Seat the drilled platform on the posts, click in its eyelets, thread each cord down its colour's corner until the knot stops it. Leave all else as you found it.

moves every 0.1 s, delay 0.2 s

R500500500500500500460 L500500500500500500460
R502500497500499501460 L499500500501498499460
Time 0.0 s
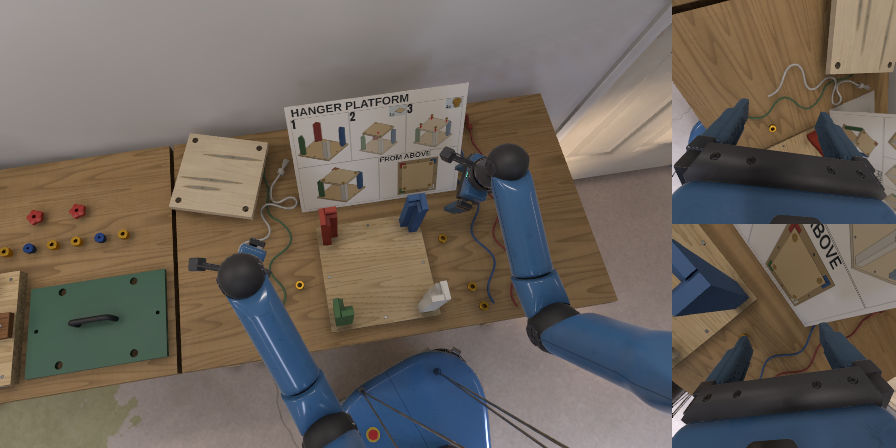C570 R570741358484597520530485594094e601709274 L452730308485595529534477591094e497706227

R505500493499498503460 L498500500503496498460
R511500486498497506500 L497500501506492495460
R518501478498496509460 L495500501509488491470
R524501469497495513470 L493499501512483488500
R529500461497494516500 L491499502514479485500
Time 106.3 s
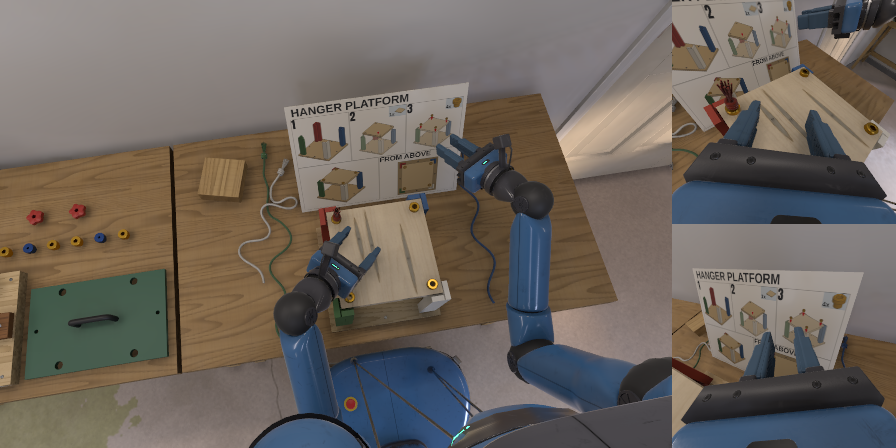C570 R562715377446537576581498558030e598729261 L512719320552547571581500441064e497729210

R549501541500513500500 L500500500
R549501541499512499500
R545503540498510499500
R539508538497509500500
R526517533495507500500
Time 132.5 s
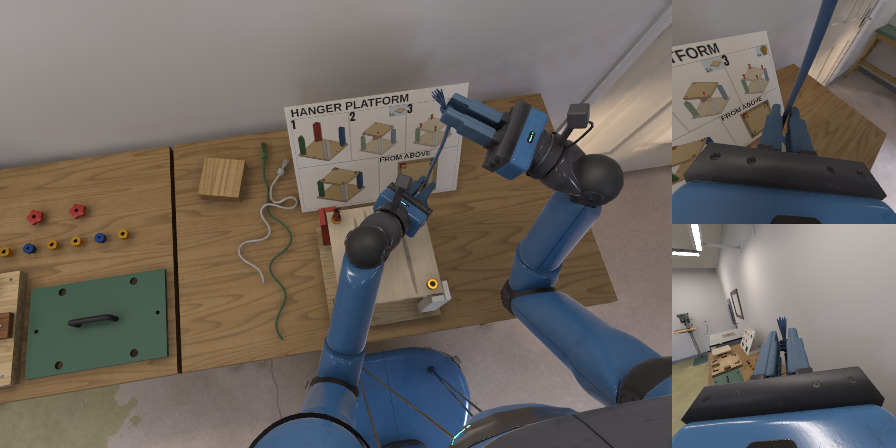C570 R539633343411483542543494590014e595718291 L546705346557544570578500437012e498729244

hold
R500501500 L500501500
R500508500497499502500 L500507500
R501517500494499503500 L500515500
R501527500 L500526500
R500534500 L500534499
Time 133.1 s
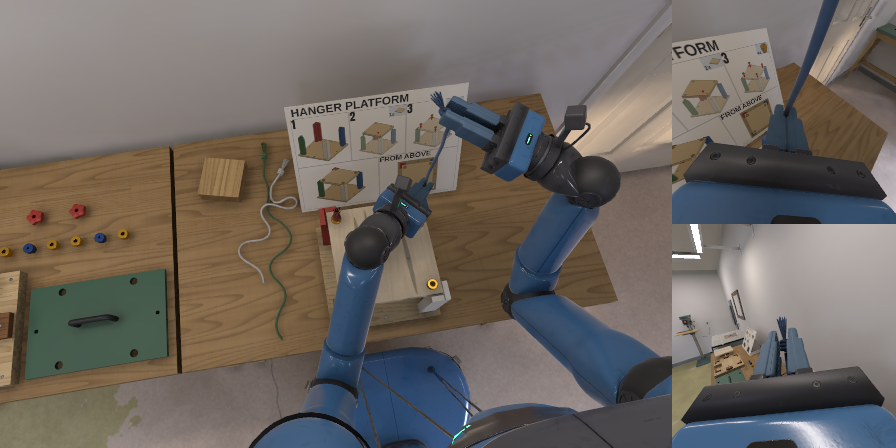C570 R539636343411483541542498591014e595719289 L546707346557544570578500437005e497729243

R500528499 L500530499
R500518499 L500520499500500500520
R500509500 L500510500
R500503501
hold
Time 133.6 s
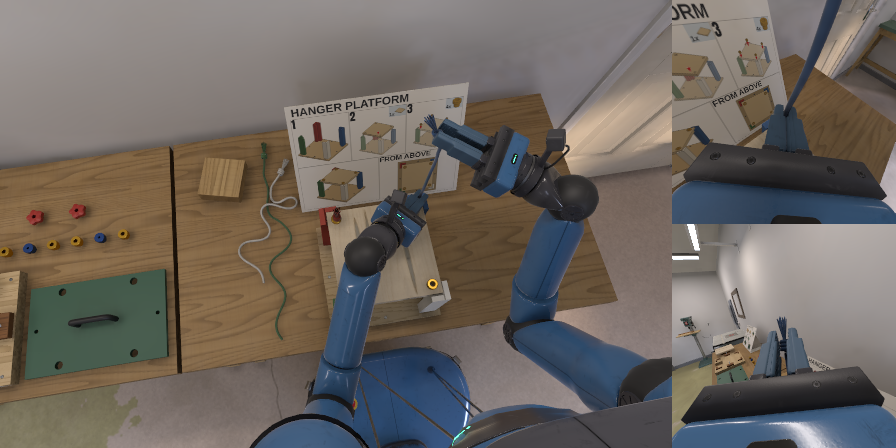C570 R539650343411483542542500591014e596726274 L546721346557544570578500437005e495731235

hold
hold
L500496499
L500483500
L500469501
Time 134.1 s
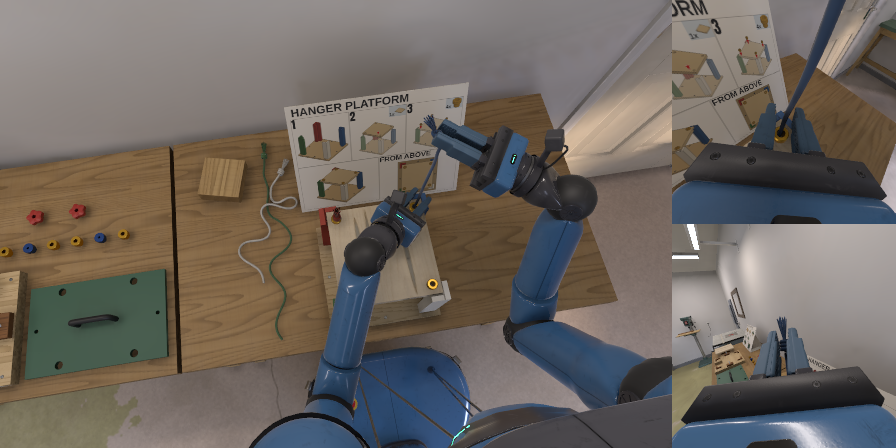C570 R539650343411483542542500591014e596726274 L546721346557544570578500437025e495731235

R500500500 L500464500
L500466500
L500479500
hold
L500499499
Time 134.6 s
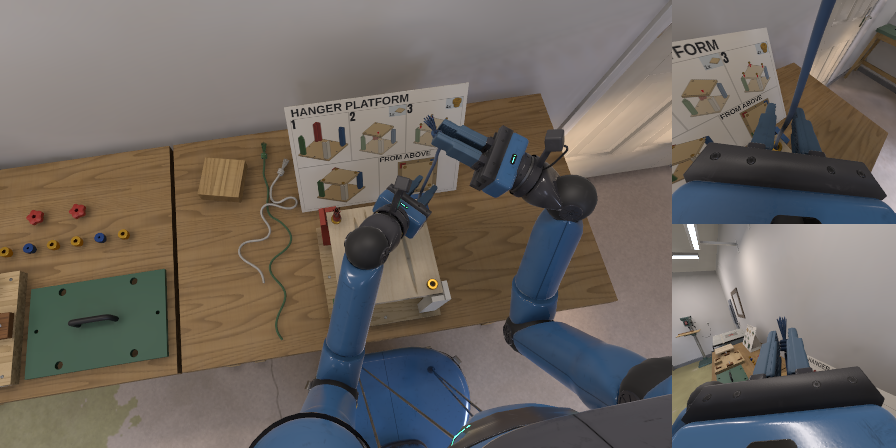C570 R539650343411483542542500591014e596726274 L546705346557544570578500437025e497729243

L500499499500500500475
hold
hold
hold
hold
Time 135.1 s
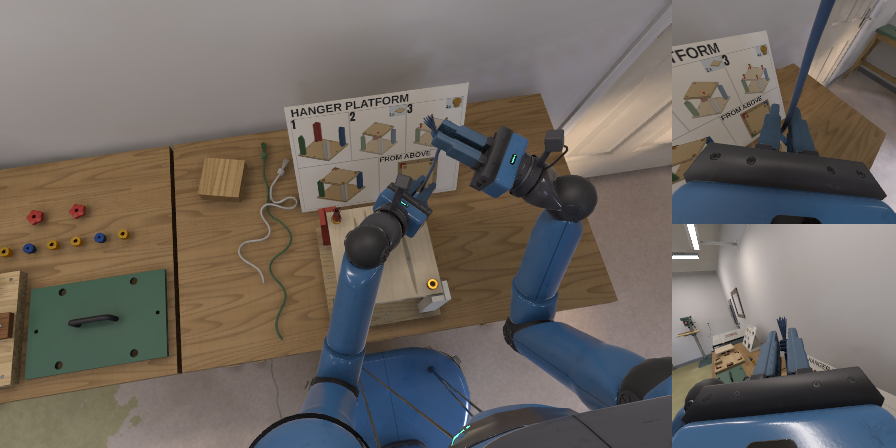C570 R539650343411483542542500591014e596726274 L546705346557544570578500437009e498729244

L500500500
R500501500 L500501500
R500508500 L500507500
R500517500 L501516500
R500528499499500499500 L501527500
R499534499499500498500 L500533499
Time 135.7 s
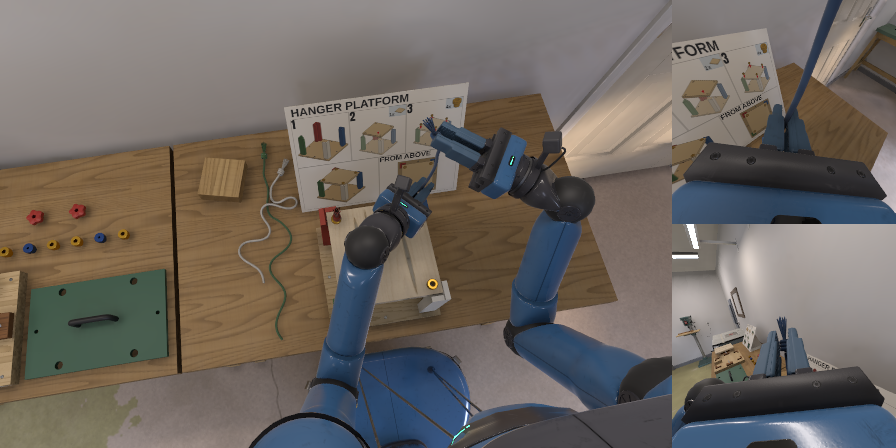C570 R539653343411483542542500591014e597726272 L546707346557544570578500437008e497729244

R499528500499500497500 L499529499
R499519500 L499520499500500500517
R500510500499500498500 L500510500
L500504500
hold
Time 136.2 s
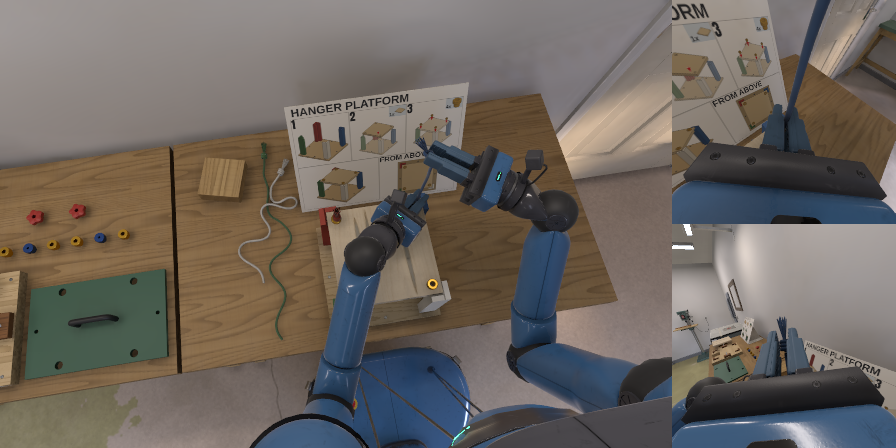C570 R539667343410487542542500591014e598729261 L546721346557544570578499437008e495731235

hold
hold
L500496500
L500483500
L500469500
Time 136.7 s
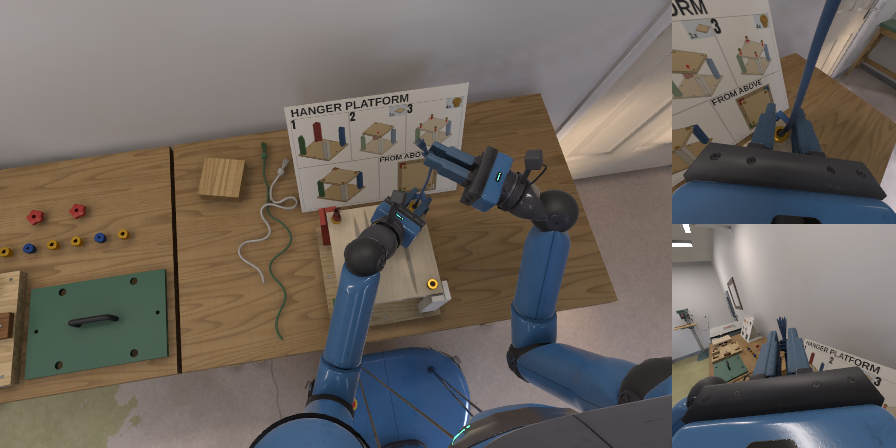C570 R539667343410488542542500591014e598729261 L546721346557544570578499437025e495731235

L500463500
L500466500
L500479500
hold
L500499500
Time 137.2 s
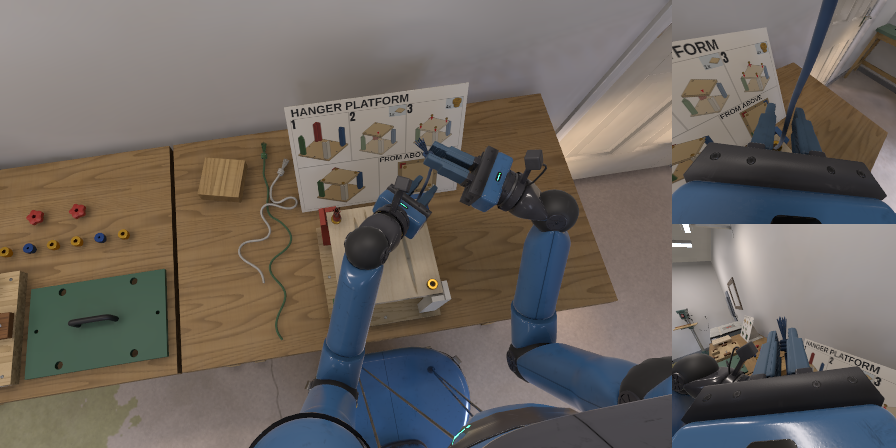C570 R539667343410488542542500591014e598729261 L546706346557544570578500437025e497729243

L500500500500500500475
hold
hold
hold
hold
hold
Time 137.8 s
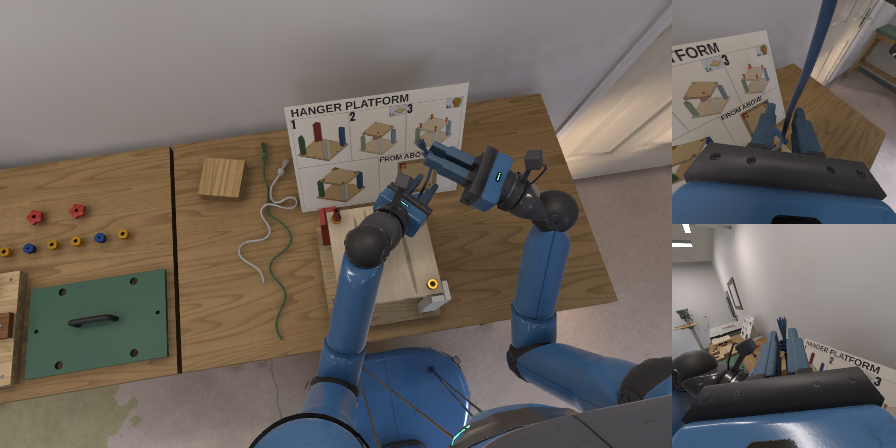C570 R539667343410488542542500591014e598729261 L546705346557544570578499437022e498729244

hold
hold
R500501500 L500501500
R500508500500500499500 L500507500
R499517500499500498500 L500515500
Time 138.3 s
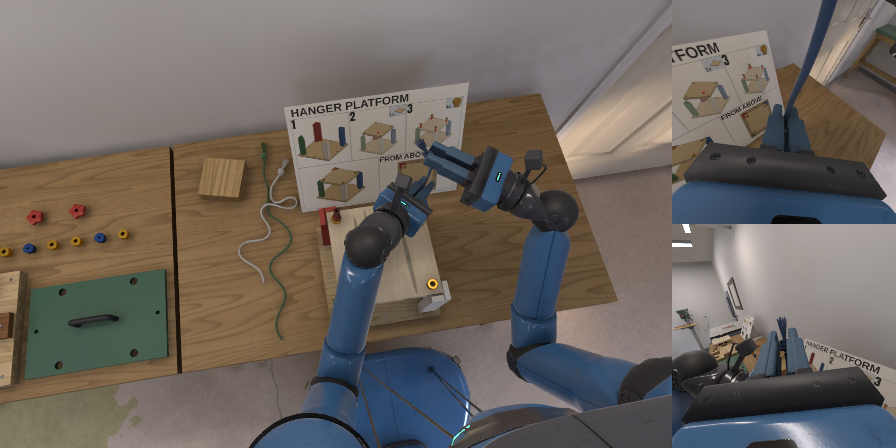C570 R539667343410488542542500591014e598729261 L546705346557544570578499437008e498729244

R499528500498500496500 L500526500
R499535500498500495500 L500533499
R499529500498500496500 L500530499
R499519500 L500521499501500500517
R500509500499500498500 L500510500
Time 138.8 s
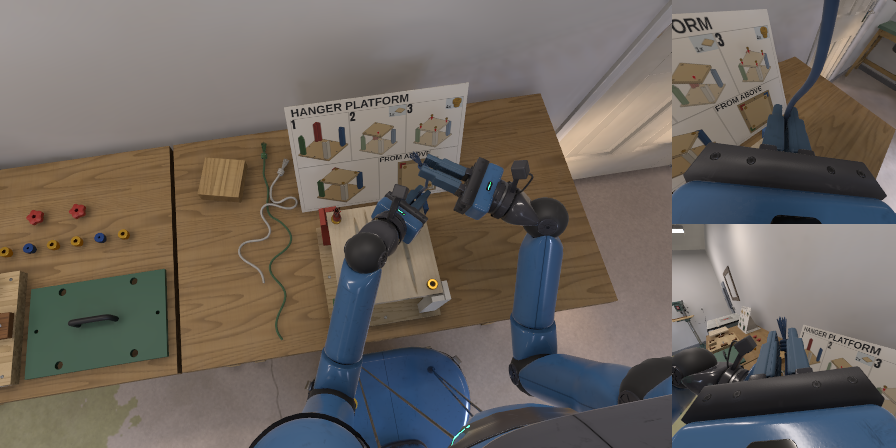C570 R539680344410494542543500590014e598730255 L546718346557544570578499437008e496730238

L500503500
hold
hold
hold
L500496500
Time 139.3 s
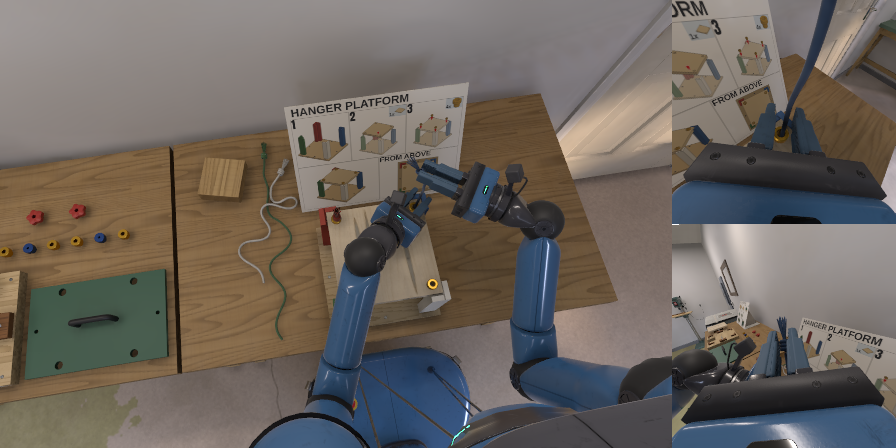C570 R538684344410497543543500591014e599731253 L546722346557543570578500437025e495731235

L500483500
L500469500
L500464500
L500465500
L500479500
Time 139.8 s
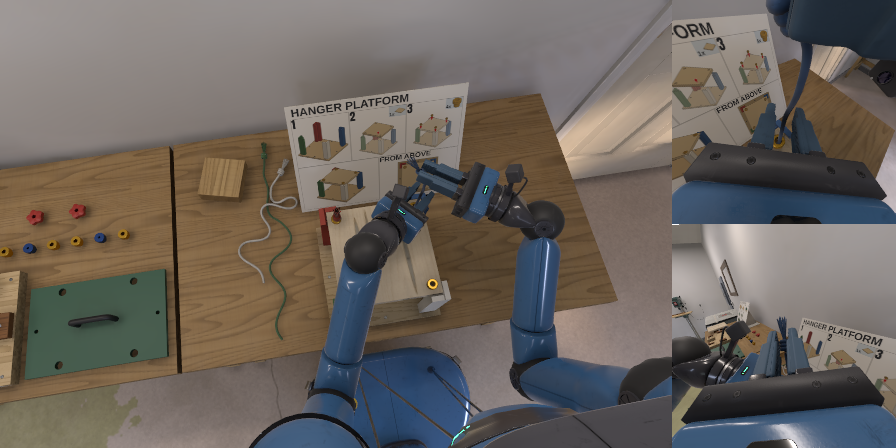C570 R538684343410497543543500591014e599731253 L546712346557543570578500437025e496730238

hold
hold
L500500499500500500475
hold
hold
hold
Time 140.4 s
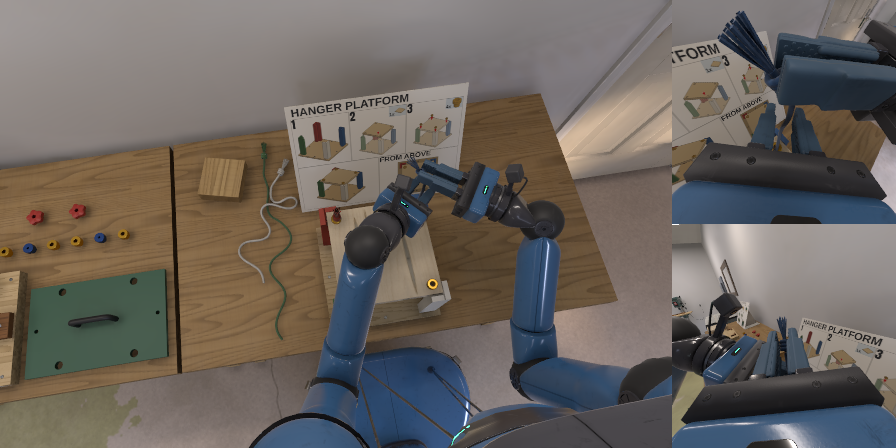C570 R538684344410497542543500591014e599731253 L546705346557543570578500437025e497729244

hold
L500499500
R500501500 L500500500
R500508500500500499500 L500507500
R499518500499500498500 L500516500
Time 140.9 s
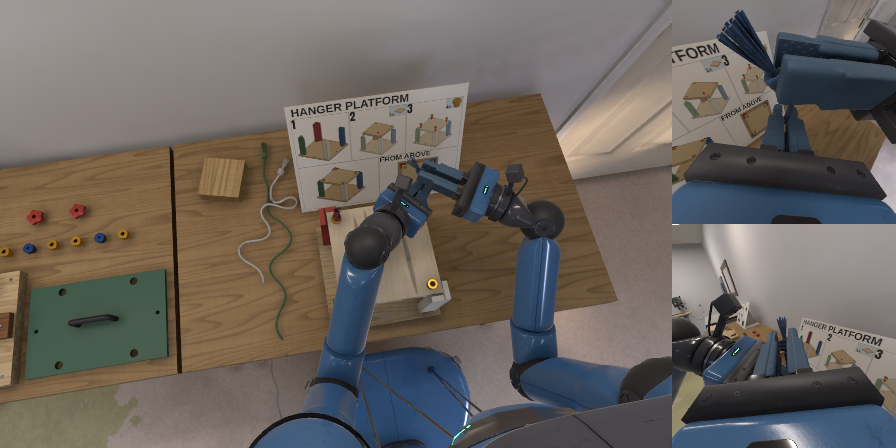C570 R538684344410497543543500591014e599731253 L546705346557543570578500437008e498729244

R499528500498500496500 L500526500
R499534500497500494500 L500534500
R499529500498500494500 L500530500
R499519500499500496500 L500520499500500500517
R499509500 L500510499
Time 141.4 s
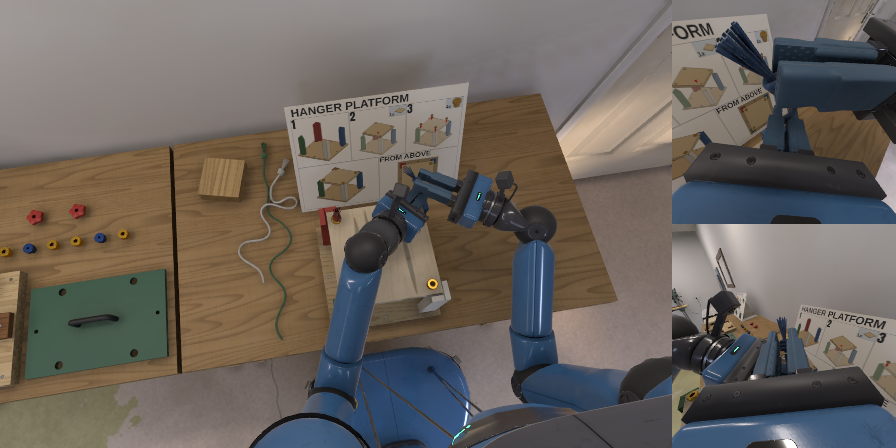C570 R538693344409502543543500591014e599731248 L546714346557544570578500437008e496730238

R500503500
R500500500
hold
hold
hold
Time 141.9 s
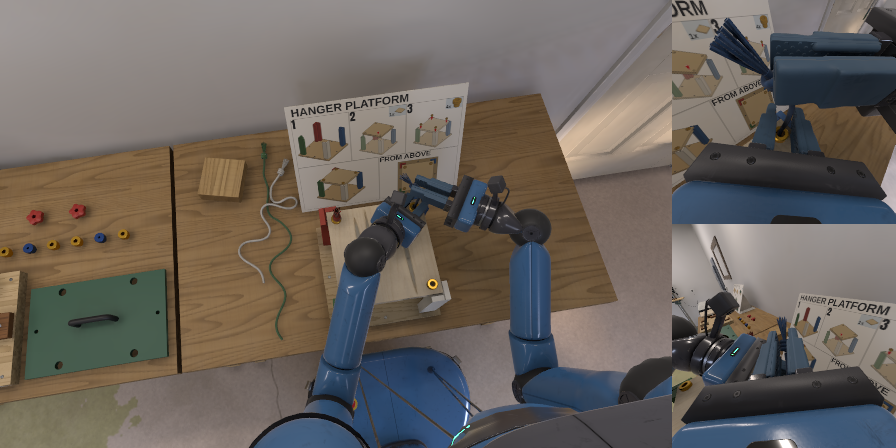C570 R538701344410507542543500591014e599731247 L546722346557543570578500437024e495731235

hold
R500502500 L496498495499500501515
R500504500499500499500 L490497488498500502500
R500507500499500498500 L481495478496500503500
R499511500499499498500 L475491469494500503500
R499515500498499497500 L473488465494500504500
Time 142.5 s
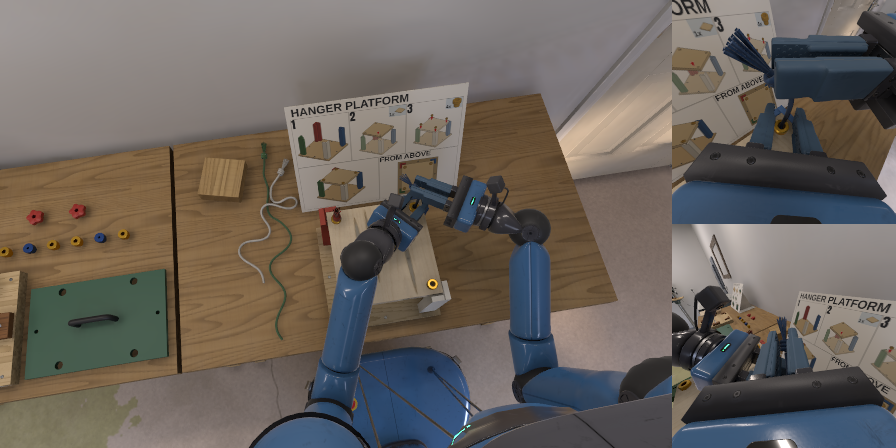C570 R538702344410507542543500591014e599731247 L544721343556545569578500437027e495731233

R499517500498500496500 L474488467495500505500
R500518500499500496500 L481490475
R501517500499500497500 L489493485498500502500
R501515500499500498500 L495497493
R500513500499500498500
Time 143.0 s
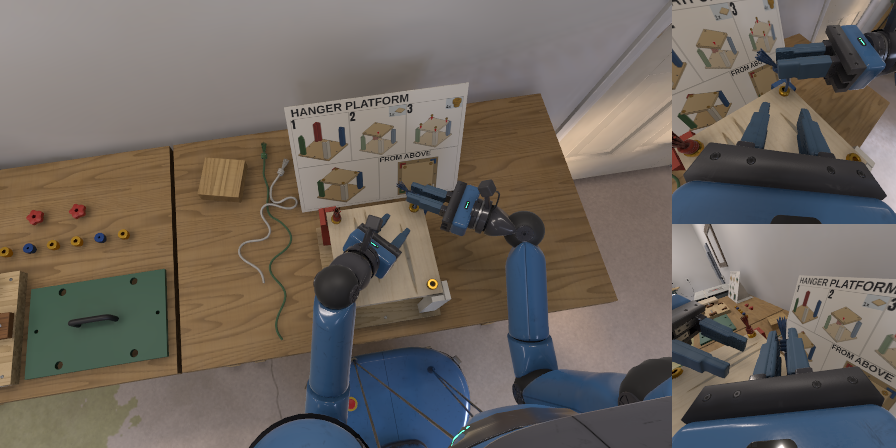C570 R537710344410514541542500591014e599731246 L530715327553554565578500437040e493731225

R500509500499500498500
R500505499
R500503499
hold
hold
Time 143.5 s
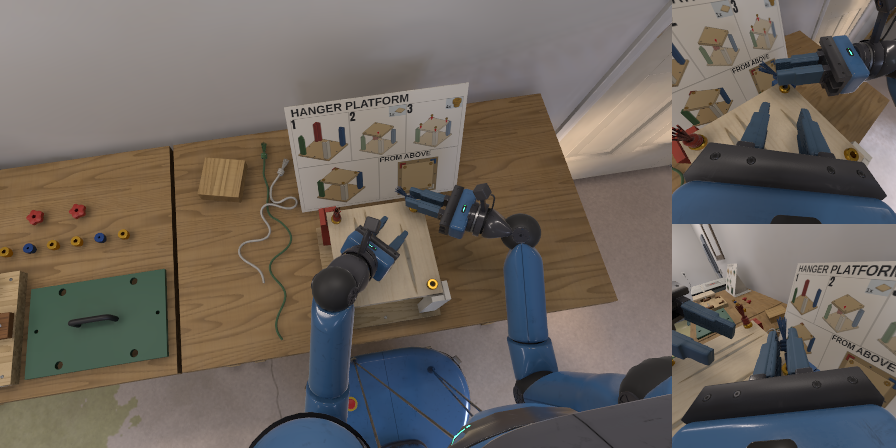C570 R538716344410517541542500591014e600731244 L529714325552556565578500437040e493731225

hold
R501501500
R501503500
R501507500
R501508500500501500500
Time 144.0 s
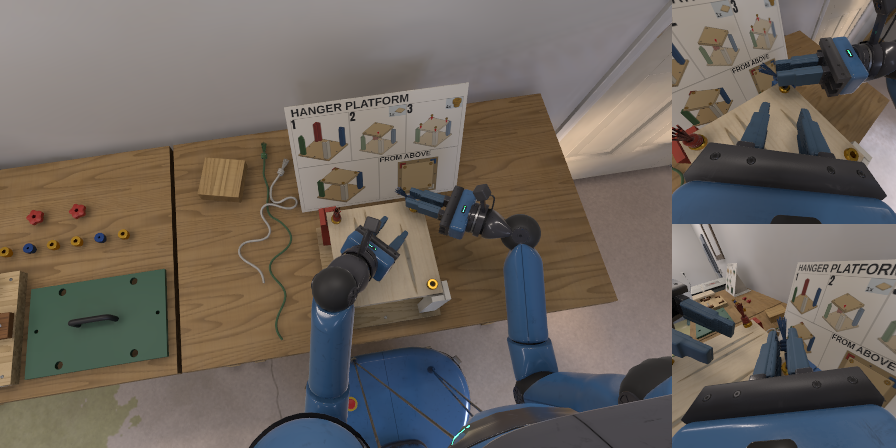C570 R538717344410518541542500591014e600731244 L529714325552556565578500437040e493731225

R501506500
R500505500500500500510
hold
hold
hold
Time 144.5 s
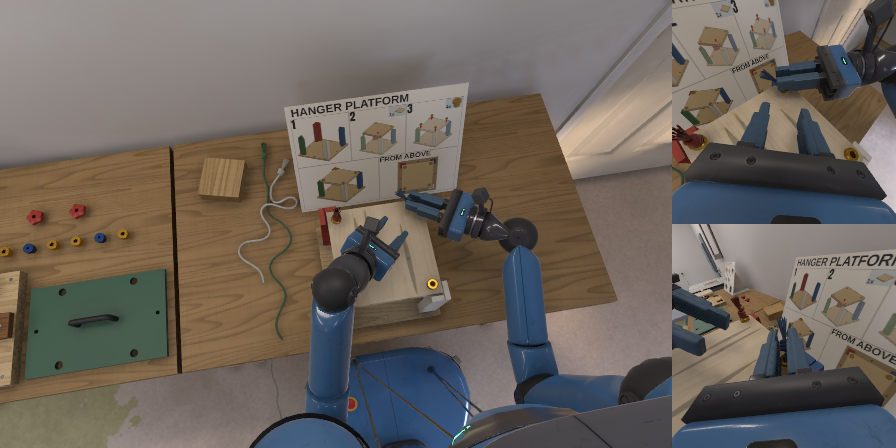C570 R538721344411517542542500591014e600731243 L529714325552556565578500437040e493731225

hold
hold
R500500499500500499500
R498501499497499494500
R495502500494498486500
R495504501490498477500
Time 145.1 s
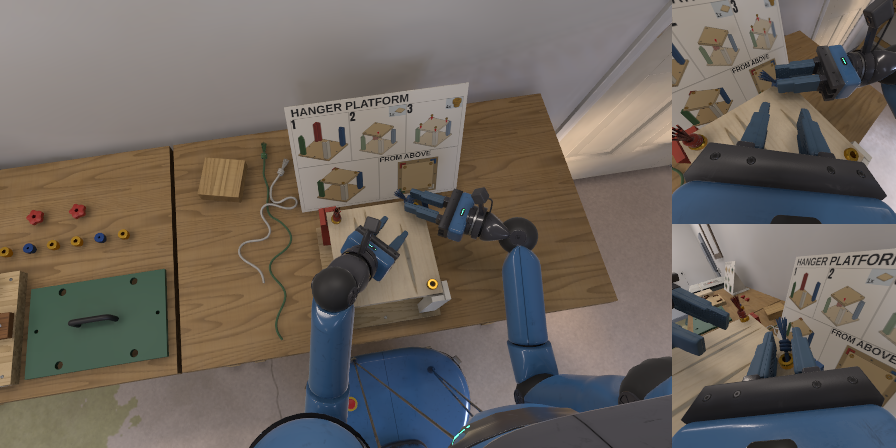C570 R538721344411518542542500591024e600731243 L529714325552556565578500437040e493731225

R497506502487500469500
R499506503485501465500
R501504502485501466500
R502501501488501473500
R501499499491501481488
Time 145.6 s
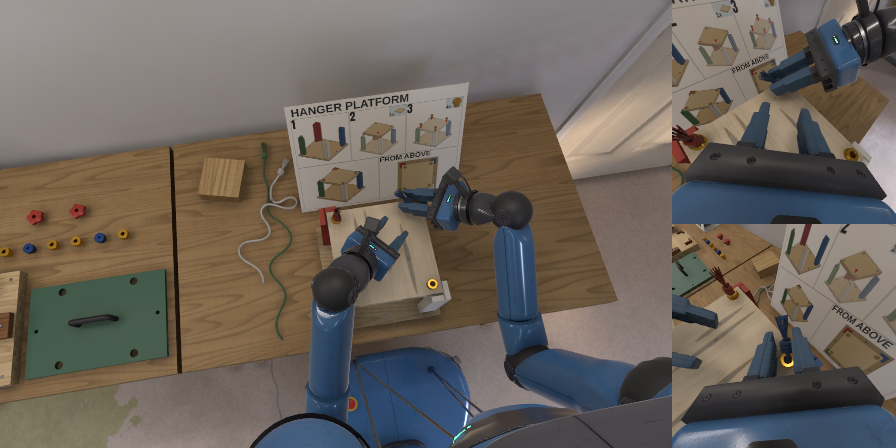C570 R536723344430564532541500591024e595729261 L529714325552556565578500437040e493731225

R501499498495501490500
R501499499
hold
hold
hold
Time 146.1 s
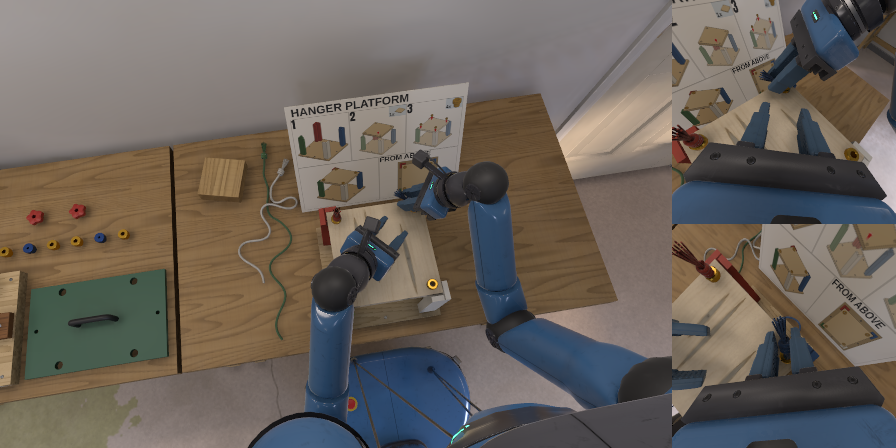C570 R537724345453586522543500590018e587725275 L529714325552556565578500437040e493731225

R500500500500500500495
R501500500502500504500
R501499499505499510500
R502497498508499517500
R504495498510499524500
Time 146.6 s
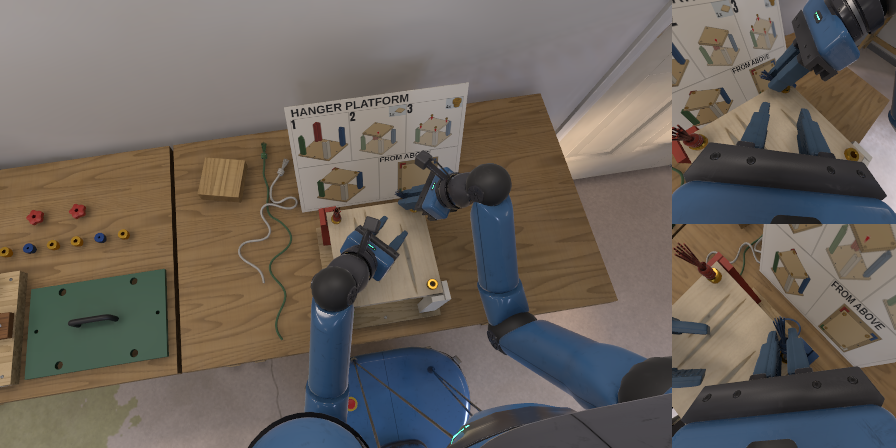C570 R537724345451584523543500591014e588725274 L529714325552556564578500437040e493731225

R504496497512499527500
R503496497512500527500
R504497497512500527500
R505499498512500526500
R505500499509502520500
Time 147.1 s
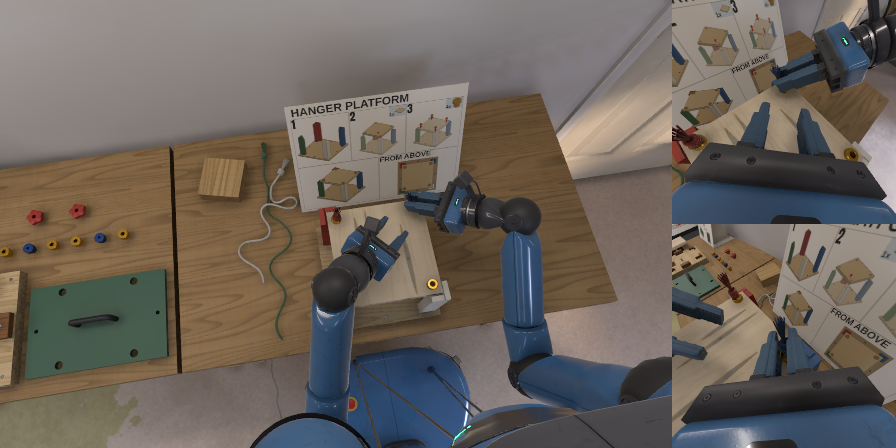C570 R539721343419546536541500591014e598730254 L529714325552556564578500437040e493731225

R504500500506502514516
R503500500503501507500
hold
hold
hold
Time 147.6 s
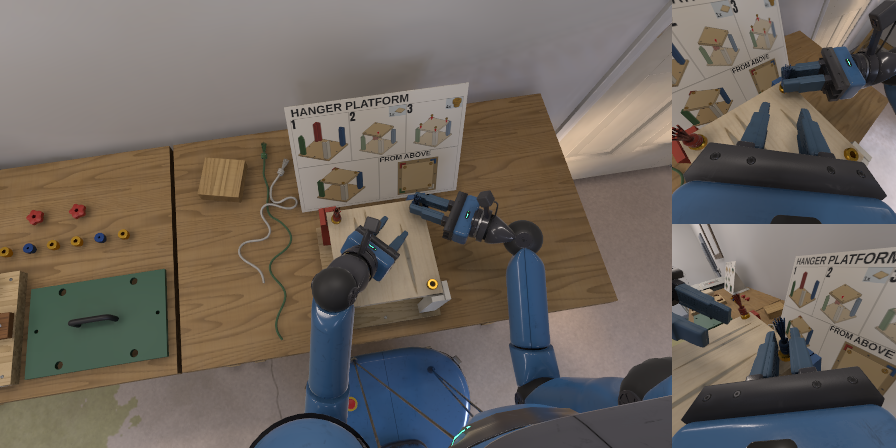C570 R541721343411517542542500591027e600731241 L529714325552556565578500437040e493731225

hold
R503499498 L496496504501499500492
R508497496 L490491509503498501500
R515492495 L482485516505496501500
R521486496500500499534 L475479523507493501500
R525481503499501496500 L467474530510492502500
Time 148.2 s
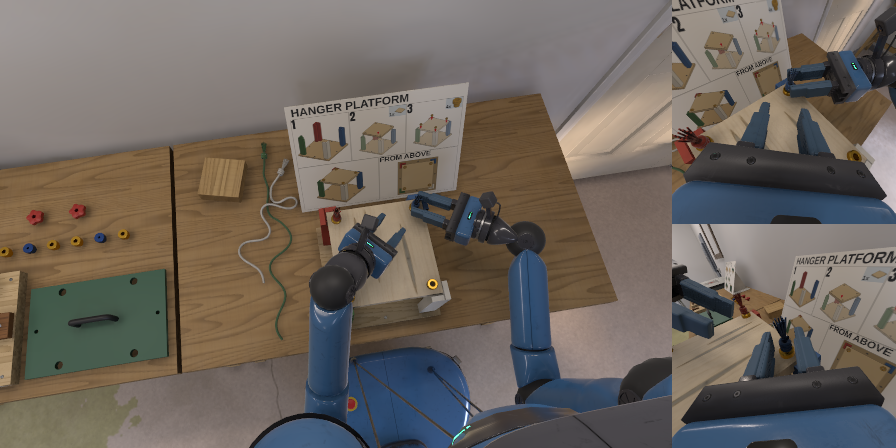C570 R542721342411517542542500591030e600731240 L528713326551555566578501438040e493731226

R525477513497502492500 L461470534511491503500
R522476528495505489500 L458468536510491503500
R520476540494508487500 L458469536510491504500
R517477543493510488500 L457477535508492504500
R514479538493510490500 L456486533504492503500
